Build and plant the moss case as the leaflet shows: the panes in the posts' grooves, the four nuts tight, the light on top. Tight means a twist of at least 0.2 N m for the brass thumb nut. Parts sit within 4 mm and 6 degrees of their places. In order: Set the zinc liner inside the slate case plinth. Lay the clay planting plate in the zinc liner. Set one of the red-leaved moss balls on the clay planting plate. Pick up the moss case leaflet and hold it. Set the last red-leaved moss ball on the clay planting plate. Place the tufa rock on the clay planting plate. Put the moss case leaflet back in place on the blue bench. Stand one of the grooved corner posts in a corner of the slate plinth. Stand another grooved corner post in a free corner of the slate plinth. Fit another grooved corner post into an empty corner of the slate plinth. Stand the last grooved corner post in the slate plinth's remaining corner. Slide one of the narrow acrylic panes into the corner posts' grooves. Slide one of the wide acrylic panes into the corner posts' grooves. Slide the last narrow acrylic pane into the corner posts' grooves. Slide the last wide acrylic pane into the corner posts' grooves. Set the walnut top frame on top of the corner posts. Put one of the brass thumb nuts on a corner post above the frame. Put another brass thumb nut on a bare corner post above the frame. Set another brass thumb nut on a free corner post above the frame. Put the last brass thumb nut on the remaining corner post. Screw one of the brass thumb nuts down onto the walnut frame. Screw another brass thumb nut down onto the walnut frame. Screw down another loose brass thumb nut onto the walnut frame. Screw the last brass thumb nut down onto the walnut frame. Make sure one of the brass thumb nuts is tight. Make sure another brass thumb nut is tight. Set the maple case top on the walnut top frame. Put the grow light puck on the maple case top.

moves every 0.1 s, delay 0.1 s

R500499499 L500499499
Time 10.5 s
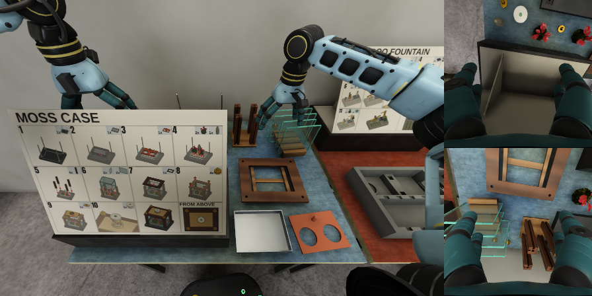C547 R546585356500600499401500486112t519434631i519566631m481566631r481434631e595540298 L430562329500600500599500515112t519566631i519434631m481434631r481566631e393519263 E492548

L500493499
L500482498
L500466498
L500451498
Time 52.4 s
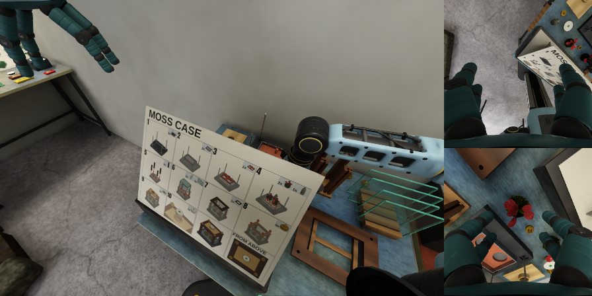C547 R550621318500600501409500459068t519458631i519542631m481542631r481457631e615555278 L430530329500600500599500515112t519566631i519434631m481434631r481566631e406507264 E492548

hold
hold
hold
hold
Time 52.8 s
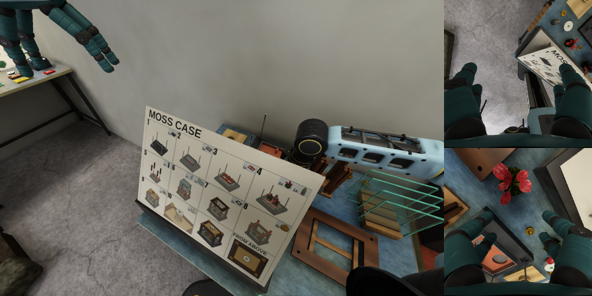C547 R551621318500600500408500460068t519458631i519542631m481542631r481457631e615556278 L430530329500600500599500515112t519566631i519434631m481434631r481566631e406507264 E492548

hold
R491492503500510500500t500504500i500496500m500496500r500504500
R481485508500521500500t500507500i500490500m500490500r500511500
R467476515500537500500t500503500i500496500m500497500r500504500
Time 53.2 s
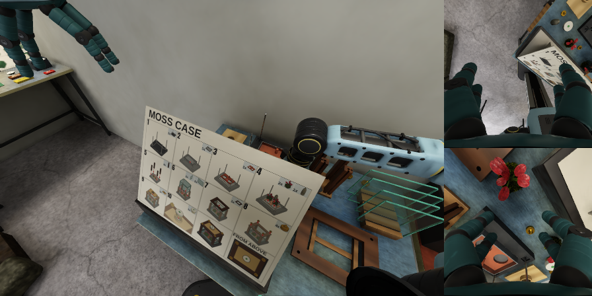C547 R549620318500600500407500464064t519460631i519540631m481540631r481459631e615556279 L430530329500600500599500515112t519566631i519434631m481434631r481566631e406507264 E492548

R456473520500549500500t500510499i500486498m500486498r500515498e467491542
R448476524500559500500t500499500i500502500m500502500r500498500
R444481526500564500500
R442484527501567501500
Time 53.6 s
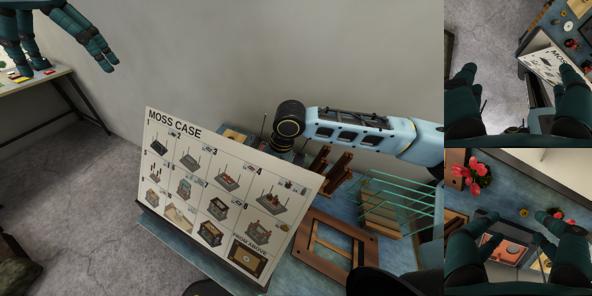C547 R536613325501600500402501518052t519465631i519533631m481533631r481467631e606554290 L430530329500600500599500515112t519566631i519434631m481434631r481566631e406507263 E492548

R442485526501567501500i500503500
R446492524501562501500e448497530
R453502520501553501500
R468515514501536501500
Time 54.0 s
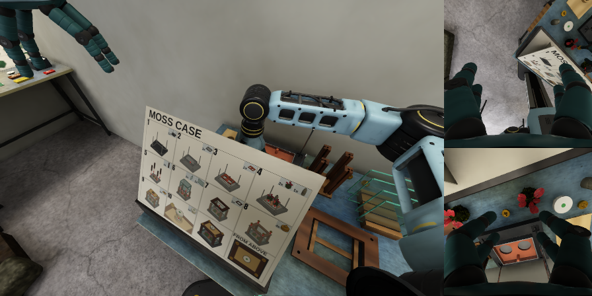C547 R518609334501600499438502579059t519462631i519538631m481538631r481462631e589552303 L430530329500600500599500515112t519566631i519434631m481434631r481566631e406507263 E492548

R484522507501520501500
R495519502
hold
R501504499
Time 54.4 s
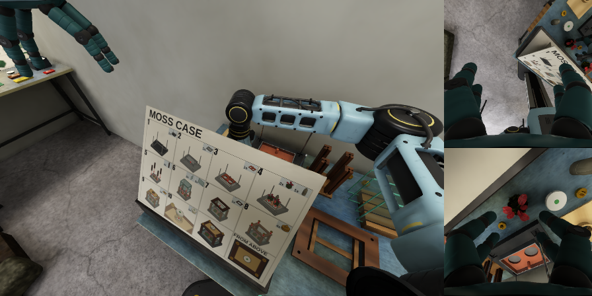C548 R511615337501600499459501591059t519462631i519538631m481538631r481462631e582554306 L430530329500600500599500515112t519566631i519434631m481434631r481566631e406507263 E492548

hold
hold
hold
hold
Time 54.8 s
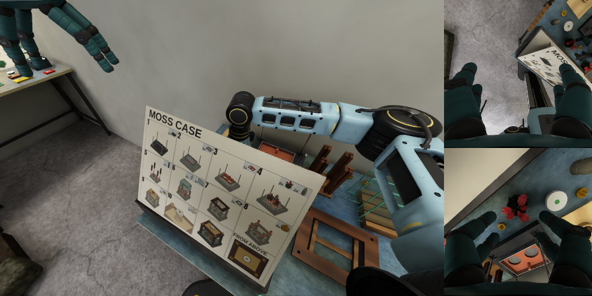C547 R512615337500600499459501591059t519462631i519538631m481538631r481462631e582555306 L430530329500600500599500515112t519566631i519434631m481434631r481566631e406507263 E492548

hold
R501500499
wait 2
R501512499t500496500i500504500m500504500r500496500
R502524499501500500500
R503534498
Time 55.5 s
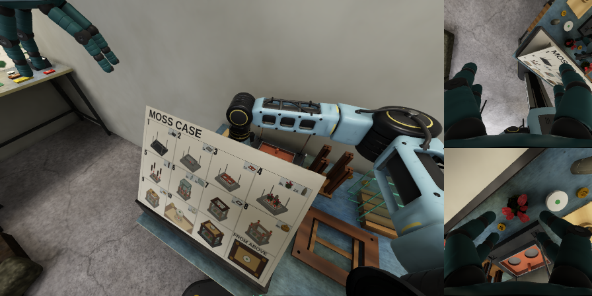C547 R512617337500600499459501591063t519460631i519539631m481539631r481461631e582555306 L430530329500600500599500515112t519566631i519434631m481434631r481566631e406507263 E492548

R504536498m500502500r500498500
R504533498
R502528498
R501524499e497507500
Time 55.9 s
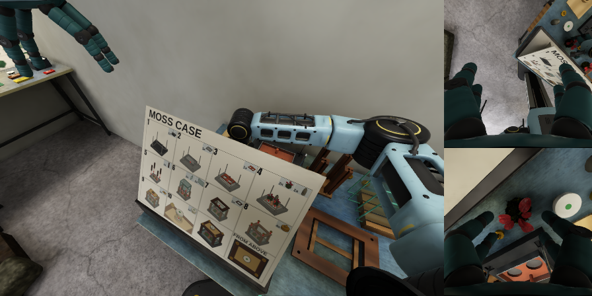C547 R513629337500600500459500591067t519458631i519541631m481542631r481458631e582560306 L430530329500600500599500515112t519566631i519434631m481434631r481566631e406507263 E492548

R500523499
R501522499
R501522499
R501522499
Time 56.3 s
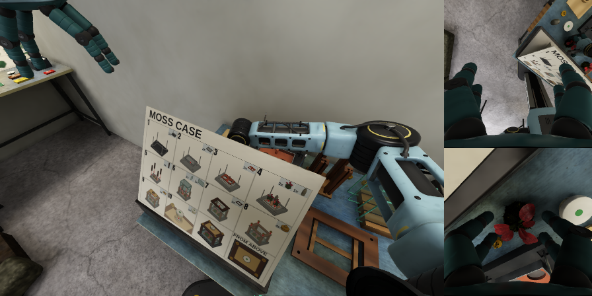C547 R513637336500600500459500591067t519458631i519541631m481542631r481458631e581563306 L430530329500600500599500515112t519566631i519434631m481434631r481566631e406507263 E492548

R500520499
R500514499
hold
hold
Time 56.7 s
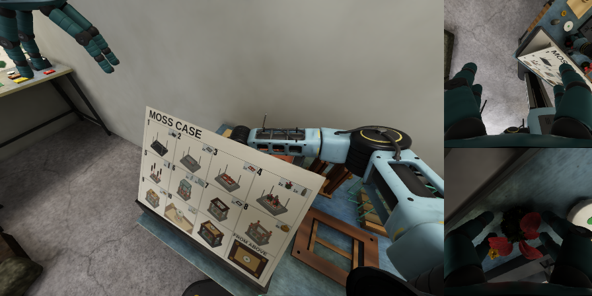C547 R513643336500600500459500591067t519458631i519541631m481542631r481458631e580566306 L430530329500600500599500515112t519566631i519434631m481434631r481566631e406507263 E492548

hold
hold
Rt500512500i500489500m500488500r500512500
hold
Rt500512500i500489500m500488500r500512500
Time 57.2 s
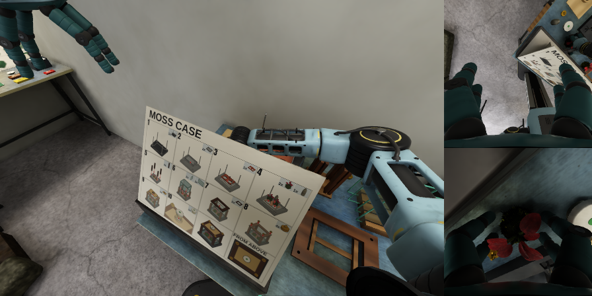C547 R513643337500600500459500591056t519464631i519537632m481537631r481463631e580567306 L430530329500600500599500515112t519566631i519434631m481434631r481566631e406507263 E492548

Rt500512500i500488500m500488500r500512500
Rt500502500i500497500m500497500r500502500
Rt500505499i500491498m500492498r500508498
R500500499t500505499i500491498m500492498r500508498
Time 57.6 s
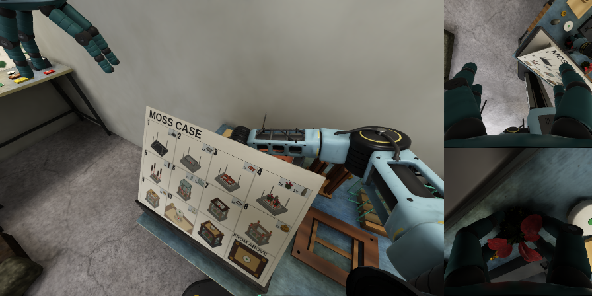C547 R513643337500600500459500591037t519474631i519527632m481526631r481473631e580567306 L430530329500600500599500515112t519566631i519434631m481434631r481566631e406507263 E492548

Rt500505499i500494499m500494499r500506499
Rt500504499i500494499m500495499r500505499
Rt500505499i500493499m500494499r500506499
Ri500492498m500493499r500507499
hold
Rt500505499m500492498r500507498
Ri500492498
R501498499t500506499r500508498
R502487499500501500500
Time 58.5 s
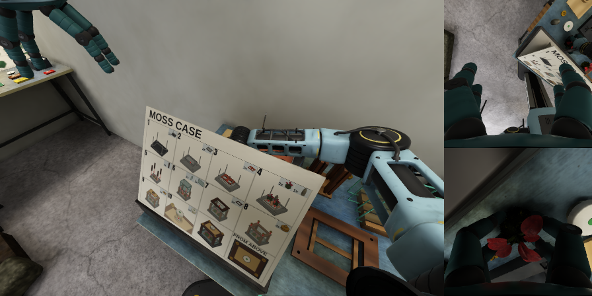C547 R513643337500600500459500591031t519477631i519524631m481523631r481477631e580567306 L430530329500600500599500515112t519566631i519434631m481434631r481566631e406507263 E492548

R505474499500502500500t500506498i500491498m500492498
R515459498500507500500
R528450498500513500500m500491497r500508498
R544450500500521500500t499506498i500489497m500490497r500509497e537476485
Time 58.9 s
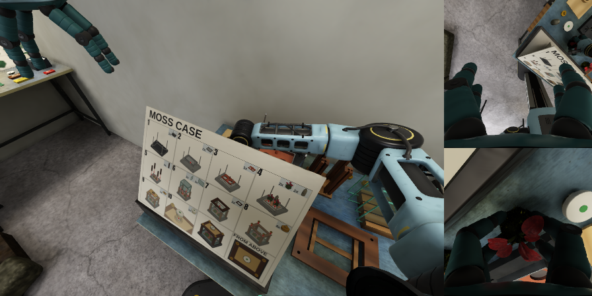C548 R515635336500600500463500593031t519477631i519524631m481523631r481477631e582564305 L430530329500600500599500515112t519566631i519434631m481434631r481566631e406507263 E492548

R555456504500528500500
R561468516500535500500
R561478529499540500500r500509498
R553485545499543500500
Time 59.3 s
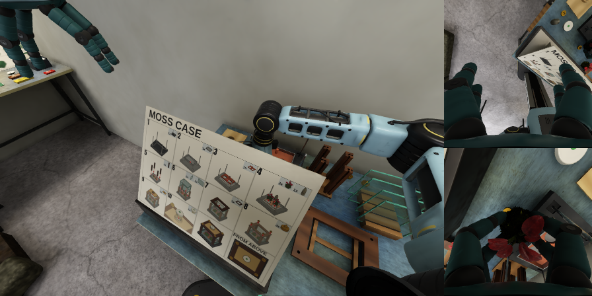C547 R532621339500600501493499600031t518477630i519524631m481523631r481478630e595557299 L430530329500600500599500515112t519566631i519434631m481434631r481566631e406507263 E492548

R542490556500542500500
R527498560500538500500e479499515
R516508558501532499500
R508519541501521499500
